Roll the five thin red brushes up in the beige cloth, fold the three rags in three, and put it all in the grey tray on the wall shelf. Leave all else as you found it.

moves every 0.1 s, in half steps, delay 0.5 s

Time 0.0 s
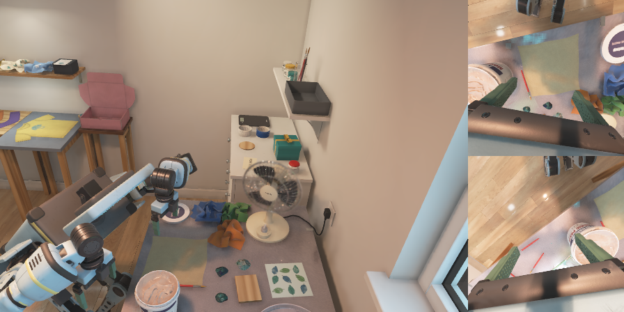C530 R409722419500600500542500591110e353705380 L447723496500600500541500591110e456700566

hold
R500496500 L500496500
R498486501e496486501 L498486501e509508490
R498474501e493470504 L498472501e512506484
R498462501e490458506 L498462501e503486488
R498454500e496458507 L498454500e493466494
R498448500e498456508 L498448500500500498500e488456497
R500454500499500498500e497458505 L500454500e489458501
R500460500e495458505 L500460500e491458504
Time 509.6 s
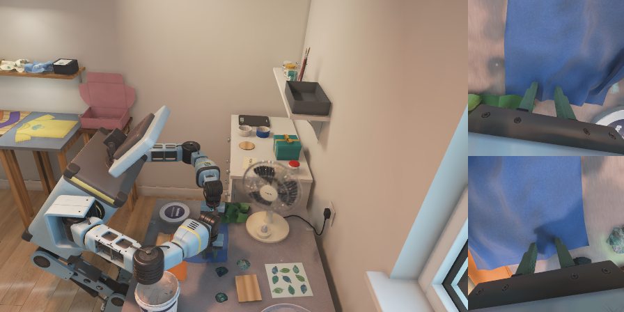C530 R490776504501600507600499497033e444714439 L490776553500600493400500504033e456718626

R498506500502500500497
L502508500500500500497
R500508498500500502497
L500508500500500500497
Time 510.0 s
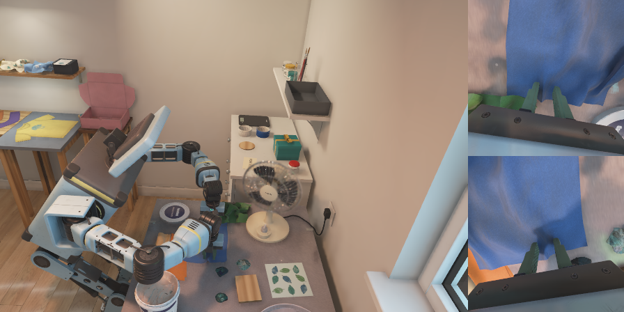C530 R490776504500600506600500497027e444714439 L490776553500600493400500504027e456718626

R500506498500500502497
L500508500500500500497
R498508500500500500497
L500508500500500502497
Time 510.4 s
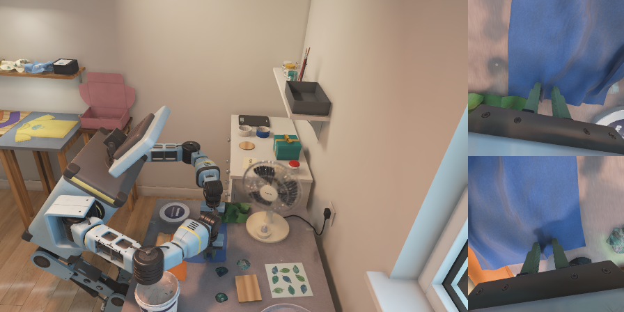C530 R489776504501600507600499497021e444715439 L490776553500600493400500504022e456718626

R499506498500500500497
R500506498 L500508500502500500497
R500508498500502502497
L500508500500500500497
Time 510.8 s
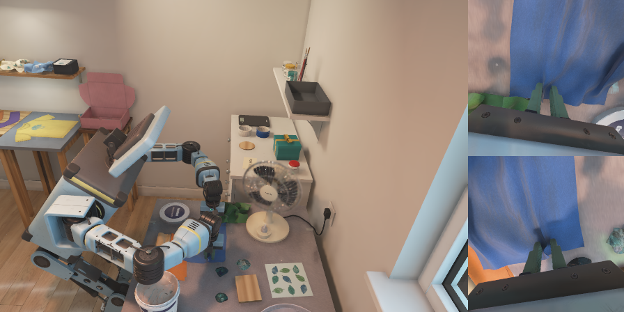C530 R490776504500600507600500497016e444715439 L490776553500600493400501504016e456718626

R500508500500500502497
L500508500500500502497
hold
hold
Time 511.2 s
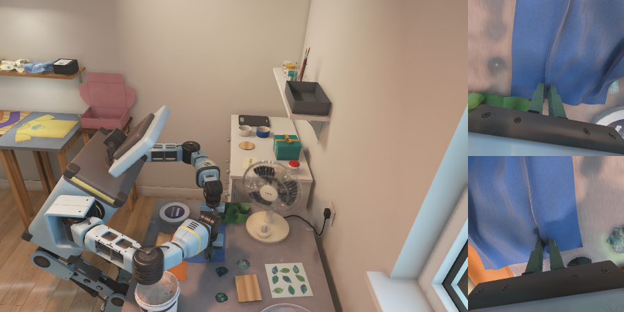C530 R490776504501600507600499497010e443715439 L490776553500600493400500504011e456718625

hold
R499492498504500499497 L500492500496500501500
R498474500508500500500 L500476500494500501506
R496462499508500500500 L500462500492500500500
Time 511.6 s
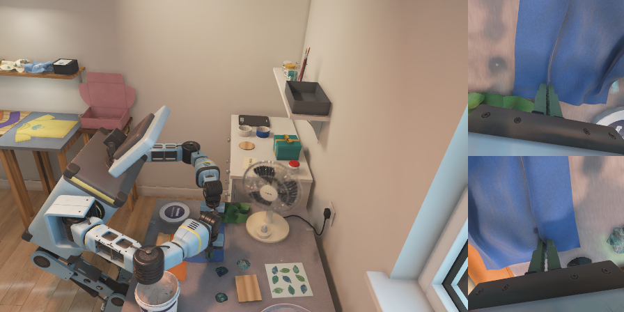C530 R489776504500600507600500497007e444715439 L490776553500600493400500503002e456718625

R494458501506500499500 L498458500494500501500
R494458501504500499500 L496456501496500501500e498474510
R492456500504500501500 L494456499496500499500
R488454499 L490456500
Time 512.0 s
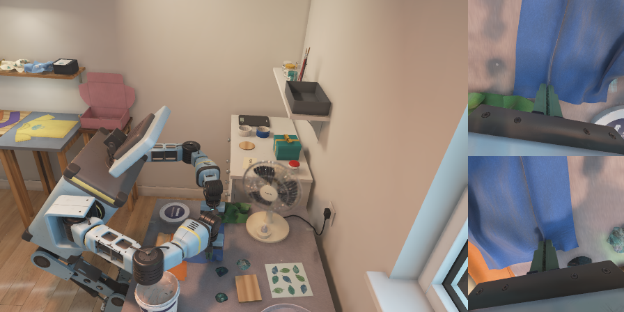C530 R489773504500600509600500496002e443714437 L490774553499600491400500503002e456718627

R486454499502500500500 L488454499
R484454498 L488454497
R483456496e492474492 L487454495
R483458494 L485458492
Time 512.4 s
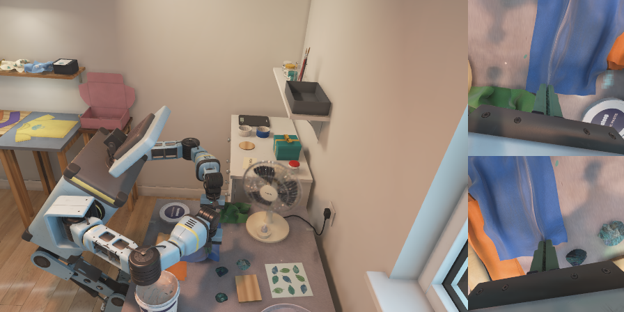C530 R488764504500599513600500497002e441711435 L489765553500599487400500503002e456713629

R482462489 L486462490
R485466484 L487468485
R489470479 L491472479
R492480473 L495478472
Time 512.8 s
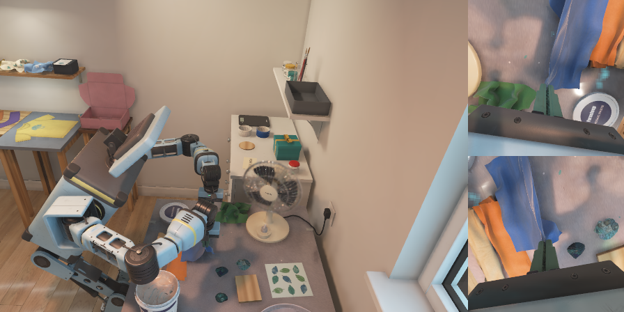C530 R484754504500599514600500497002e439706433 L486755552500599486400500503002e455709629

R497488468 L497486468
R501492463 L501492463
R503496462 L503496462
R505500462 L504500460
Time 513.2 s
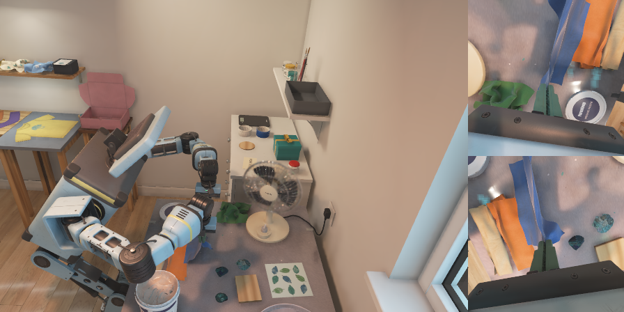C530 R481747501501599514600500497002e437703430 L483748549500599486400500503002e456705627

R505502462 L505502462
R507504465 L507506465
R507508465 L508508467
R509510465 L508510467
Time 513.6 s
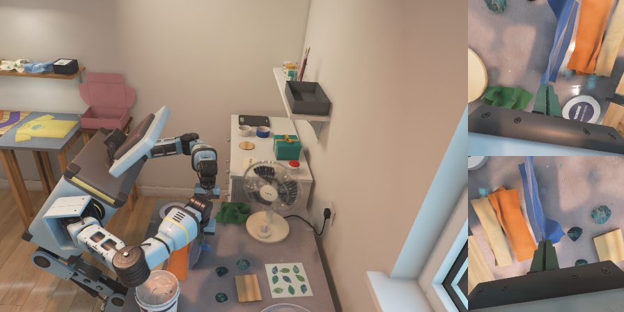C530 R481745493500599514600500497002e433703426 L483745542499599486400500503002e457703620

R510510467e488498489 L510510467
R507506481 L507506481
L501502494
hold
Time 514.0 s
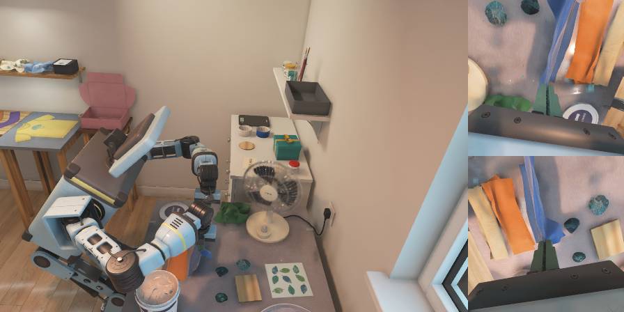C530 R482745485500599514600500497002e430704422 L485746534499599486400500503002e458704612

hold
hold
hold
hold
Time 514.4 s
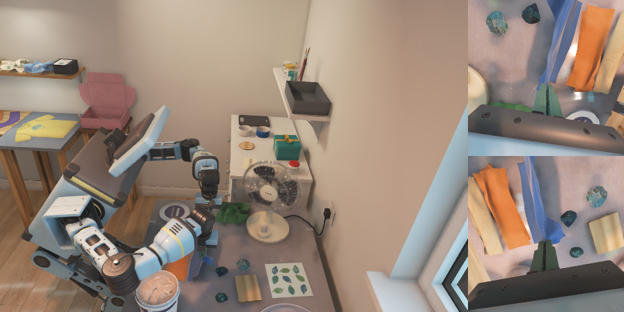C530 R484747481500599514600500497002e428704420 L486748529500599486400500503002e458704607

hold
R506508499 L510508500
R515516499 L521516499
R519522498 L527520498
R519520498 L525518498
R516518500 L523518499
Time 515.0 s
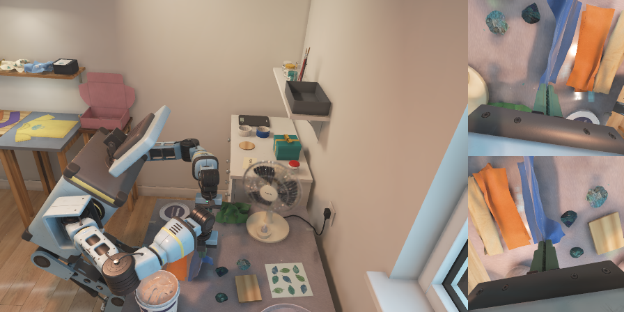C530 R484747481500599514600500497002e428704421 L486748529500599486400500503002e458704608

R513518499 L521518499
R508518500 L515520499
R504518499499500498500 L506520499500500498500
R498518500499500487500 L500518500499500487500
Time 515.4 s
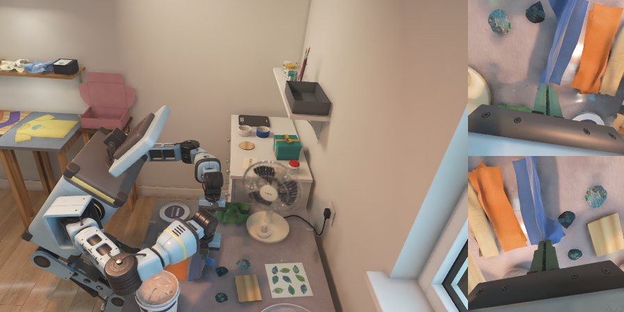C530 R487751481500599514600500497002e430706422 L491751529499599486400500503002e458706605

R490520500499500477500 L494518501499500477500
R483520502498500473500 L485518501498500473500
R479518501498500473500 L479518501498500473500
R477520501500500475500 L477522502498500477500
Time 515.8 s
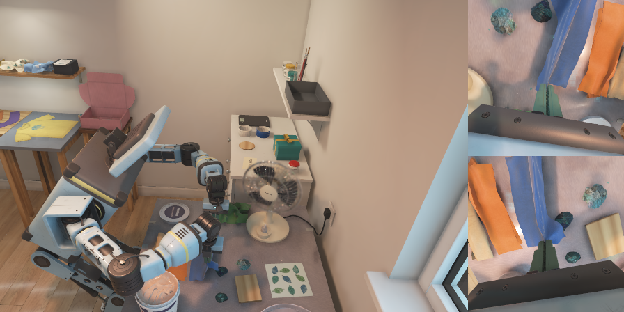C530 R489754481501599514600500497002e431707423 L494756529500599486400500503002e458708604

R475524500501500480500 L477524501498500481500e499498520
R477526501500500482500 L477526501500500482500e499496512
R479526501498500481500 L477524501500500482500
R479524501499500479500 L479524501499500479500
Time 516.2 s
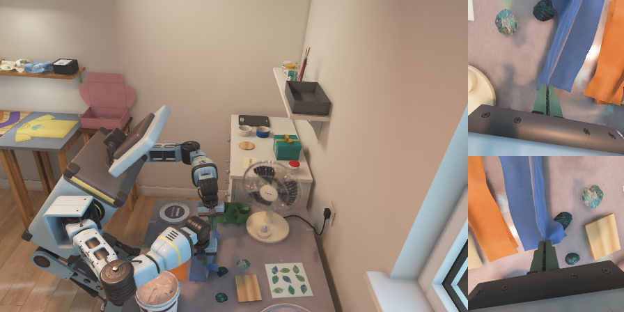C530 R486759481519597513598481497002e424710417 L491760529518597486402519503002e458708610

R481526502499500479500 L484526500499500479500
R483524502499500477500 L485526501499500477500
R485522502499498479500 L485524501499500477500
R490514500499498485500 L490514500499500485500
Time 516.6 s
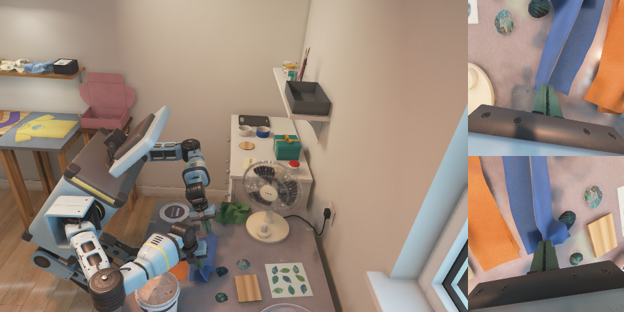C530 R481764481533593512594467497002e418713411 L486765529532594485406533503002e458708613

R496504499501500494500
hold
hold
hold
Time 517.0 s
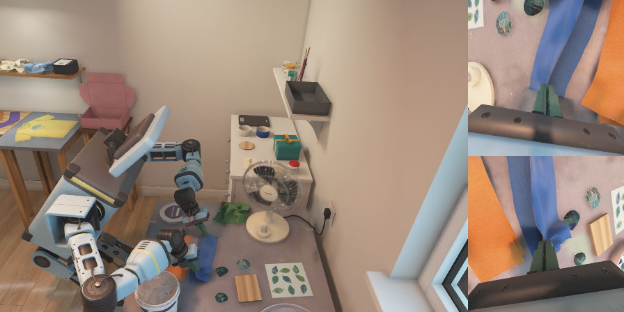C530 R478769481548587512588452497002e413717408 L483770530547587484412548503002e458710614

hold
R498508501499500494500 L496508501499500494500
R494516501499500487500e491506496 L491514502499500485500
R490518500498500483500e487506493 L487518501500500484500
R490514500500500484500e487508495 L488516499500500484500
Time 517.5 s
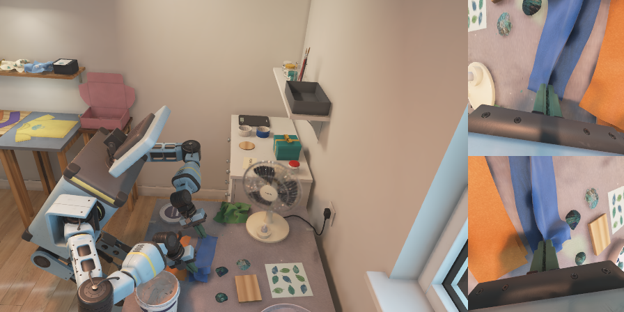C530 R477770481550586512587450497002e411717407 L483771529549586484413550503002e458710613

R494508501500500490500e489512495
Re496506499
L500502502
L500502502
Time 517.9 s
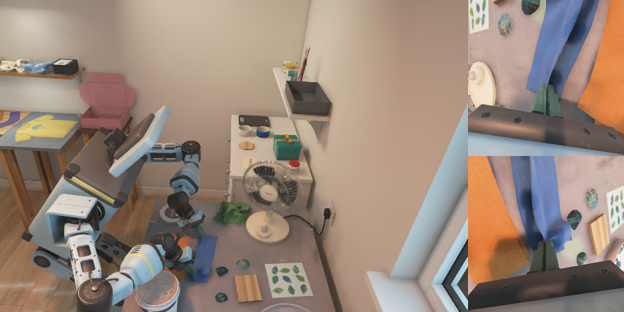C530 R476772481557582512582443497002e410718407 L481773530556582484418557503002e458712613

hold
hold
hold
R496498501 L496498499
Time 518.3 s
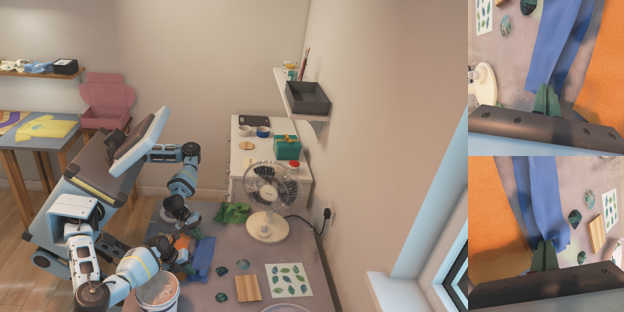C530 R475774481560579512580440497002e408720406 L480775530559579484420560503002e459713612

R494496501 L492494500
R494496501
R498498500
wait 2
L498500500
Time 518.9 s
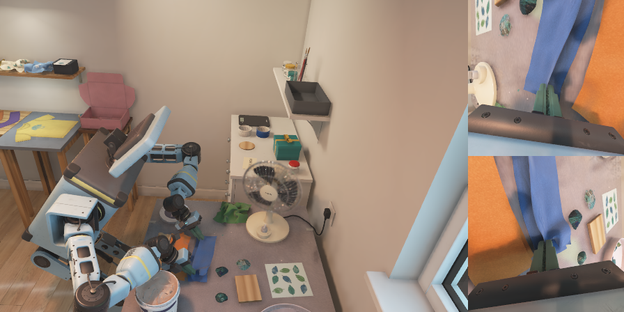C530 R475773481560579512580440497002e408719406 L479774530559579484420560503002e459713612

R498500500500500500511 L498500500500500500510
R494496501500500502500 L494496501500500502500
R489490501499500504500 L489490501
R487486501501500504500 L485486501501500504500
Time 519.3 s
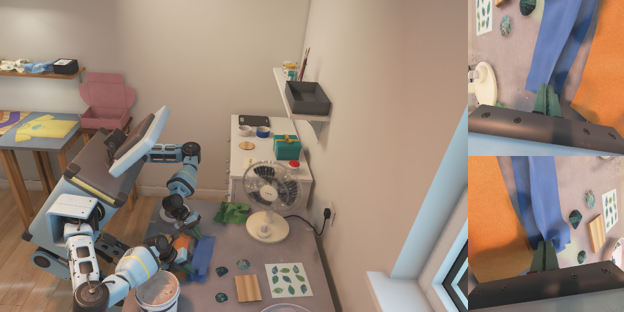C530 R474773481560579512580440497002e408719406 L479774530559579484420560503002e459712612

R485488501501500506500 L485488501501500506500
R486488499500500508500 L486486499500500508500
R487484501500500510500 L487484501500500510500
R488480499501500511500 L487482501501500511500
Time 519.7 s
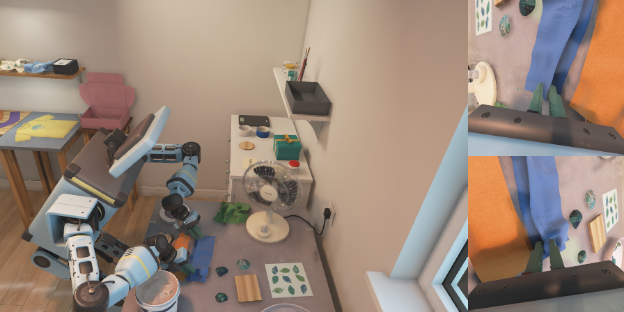C530 R473772481559580512581441497013e408719406 L478773530558580484419559502012e459712612

R489480501501500513500 L489480501501500513500e499480506
R492474500500500516500 L492474500500500516500
R494468501501500521500 L494468501501500521500
R500464500501500523500 L498464500501500523500
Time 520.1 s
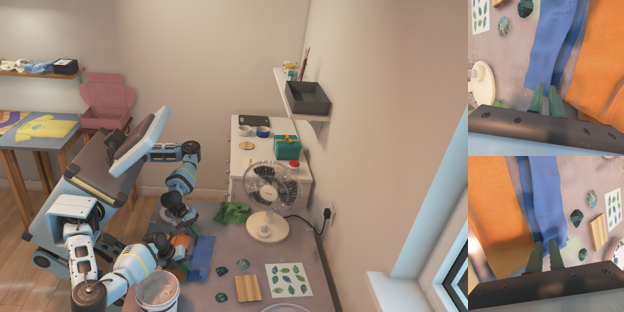C530 R470769481554583512584445497013e407717405 L475770530553583484416554503012e458710613

R504460499500500525500 L504460499501500523500
R510456500500500525500 L510456500502500523500
R515452499501500523500e527468517 L515452499502500523500
R518450500501500523500 L519448498500500525500
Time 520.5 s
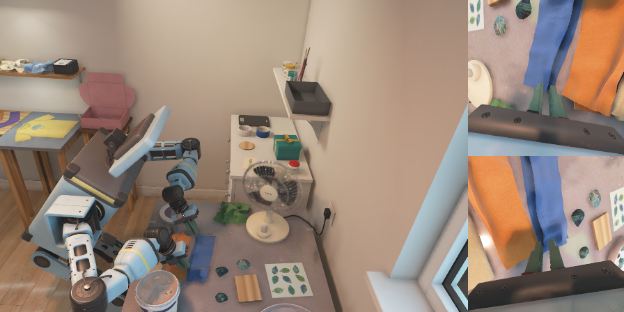C530 R468763481544589512590456497013e408714406 L473764530543589485410544503012e458706614

R521452499501500521500 L519452498499500522500
R515470499501500515500 L512472501501500515500
L504490499
R500498500
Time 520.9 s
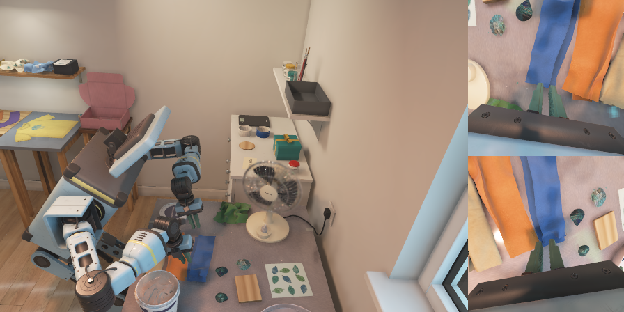C530 R470754481528595513596473497013e414708409 L474755530527595486404528503012e458703614

L500500500
R502500507500500500530 L502500509500500500530
R507502537500504502500 L508498543
R513500571499506504500 L513496581497500503500
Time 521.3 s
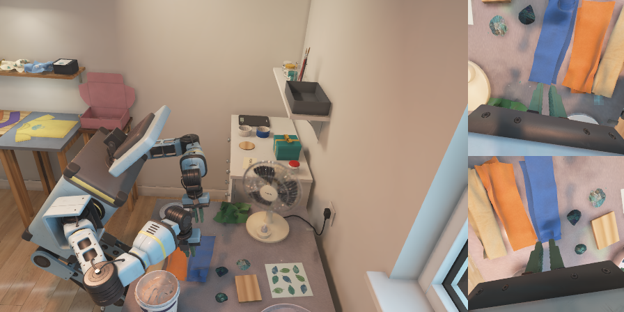C530 R473747481517598513599483497013e418705412 L477748530516598486401517503012e457701613

R518498593499508504500 L514494602497500505500
R518498595499508504500e570482569 L513494604499500506500
R517498589499508504500e564482574 L514492600499500504500
R517498589499508504500e556482576 L514494600499500506500
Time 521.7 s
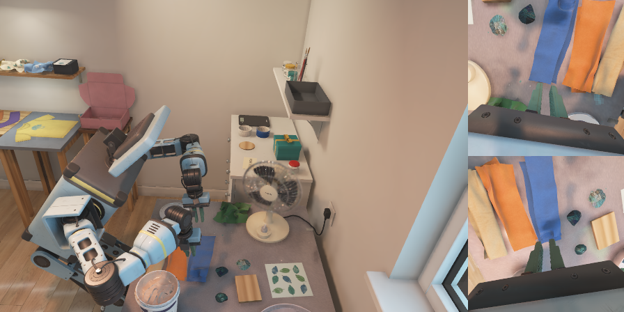C530 R473747484517598513599484496029e421704414 L478748533516598486401517504030e457701617

R517498591499508504500 L514494600499500506500
R519498591499508504500 L514494600499500506500
R519502589499508506500 L515494598e458502570
R520508587499508506500 L515496596501500504500e457502564
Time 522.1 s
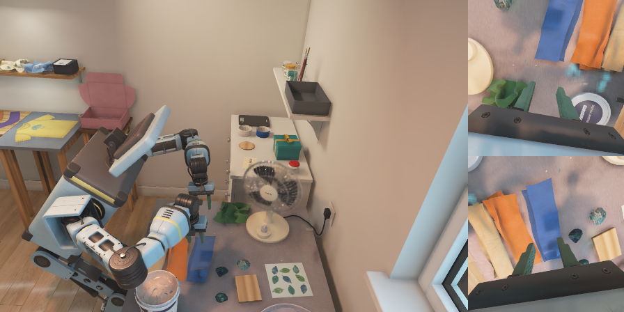C530 R477747504514598511599487490043e435701429 L480746555513598484401514503042e452703637

R522516586499510504500 L517498591501500506500e463504551
R526522585499514504500 L520500587501500506500
R529530583499516506500 L521502581501500506500
R529534581499516506500 L520504579501500506500
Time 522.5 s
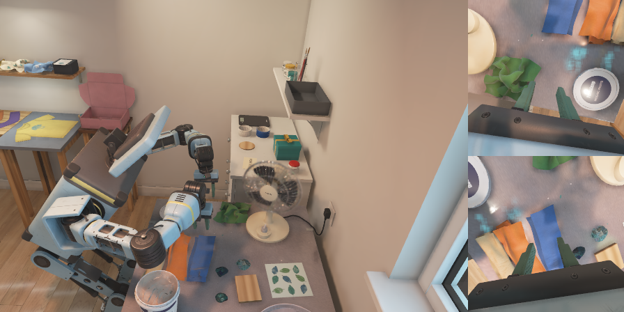C530 R481747523511599509598491484043e446699447 L483745576509598482401510503042e444705653

R529536581499516506500 L520504579501500506500
R529534581499516506500 L520502579501500506500
R529534583499516504500 L522502578501500504500
R528532577499516504500 L519502573501500504500
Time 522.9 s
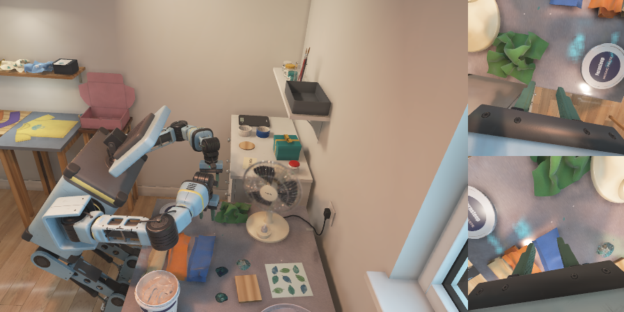C530 R486751542507599507597495475043e452701467 L487745595505598482400506503042e437706663

R517522547500510502500 L511502546
hold
hold
R503498497 L500500498
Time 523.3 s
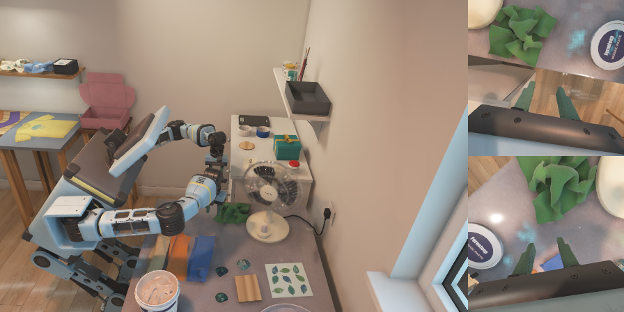C530 R492758560503600505593499463043e454706489 L492746612501598482400501503042e432708668

hold
hold
R506520501500500500497
R512542503498500501500
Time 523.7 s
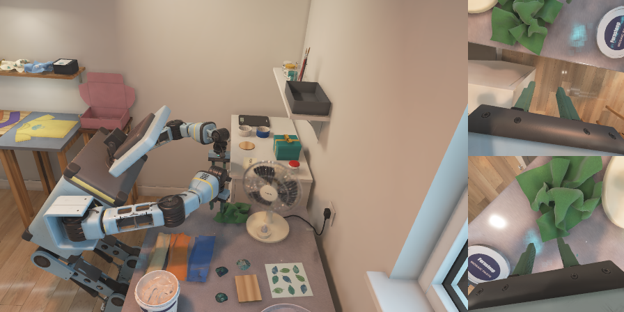C530 R494761566502600505591500459043e453708497 L493746618499598483400500503042e431709669

R515554506 L500500500
R515548506
R510530502498500500500
R502510500
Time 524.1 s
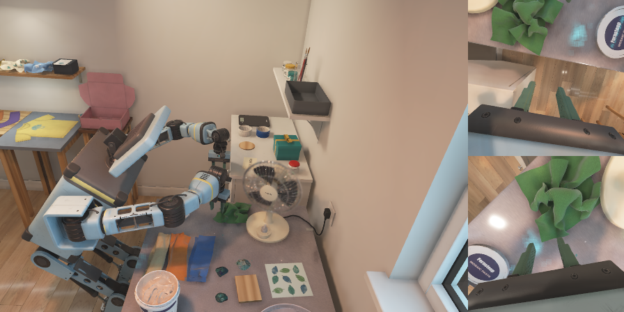C530 R495762566502600505591500459040e453708498 L493746618500598483400500503042e431709669

hold
hold
hold
R502508499
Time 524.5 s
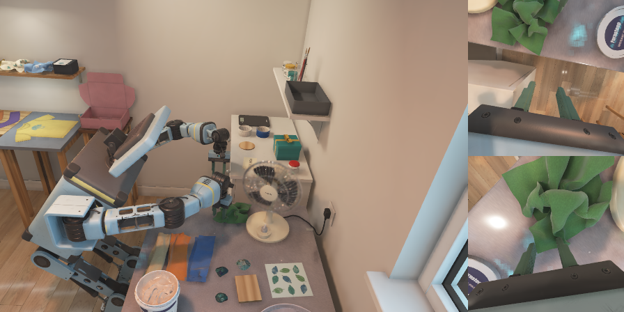C530 R498772567501600503591500459040e452714502 L493746618500598483400500503042e431709669

R502516499
R500522498
R500520498
hold
R500506498
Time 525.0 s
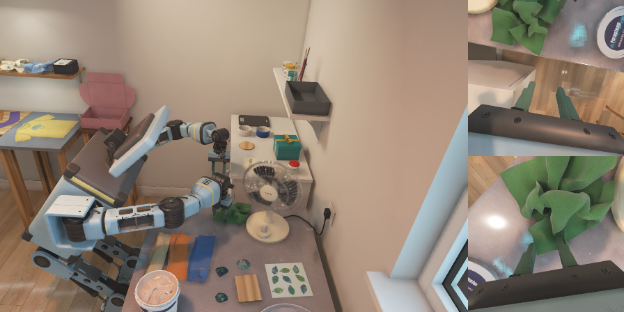C530 R498772567501600503591500459040e452714502 L493746618500598483400500503042e431709669

hold
hold
R502506499500500500497
R502506499500500500496
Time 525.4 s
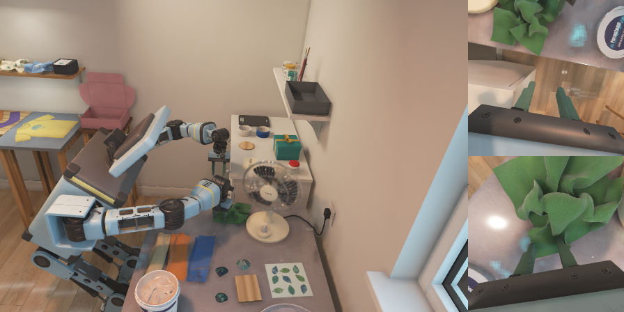C530 R498776566501600503591500459040e452716502 L493746618500598483400500503042e431709669

hold
R500506500500500500497
hold
R500506500500500500497
hold
R500506500500500500497
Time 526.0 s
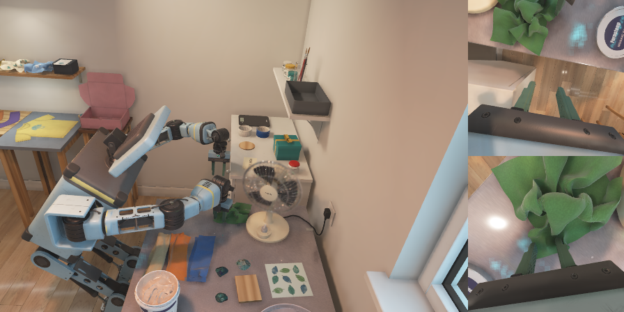C530 R498776566501600503591500459037e452716502 L493746618500598483400500503042e431709669

hold
R500506500500500500497
hold
R500506500500500500497
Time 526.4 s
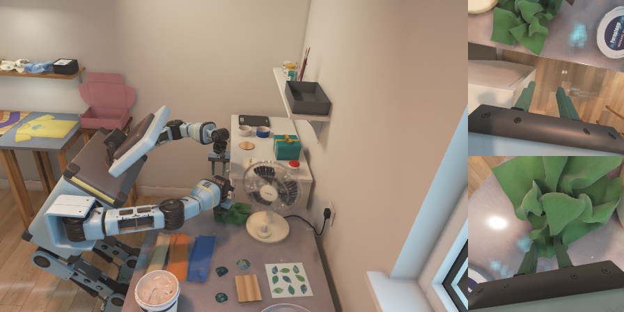C530 R498776566501600503591500459031e452716502 L493746618500598483400500503042e431709669

hold
R500506500500500500497
hold
R500506500500500500497
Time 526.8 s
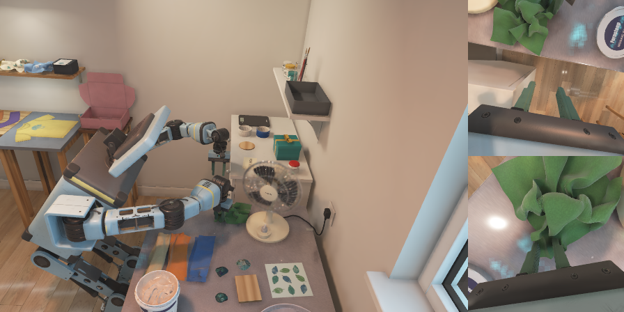C530 R498776566501600503591500459025e452716502 L493746618500598483400500503042e431709669

hold
R500506500500500500497
hold
R500506500500500500497
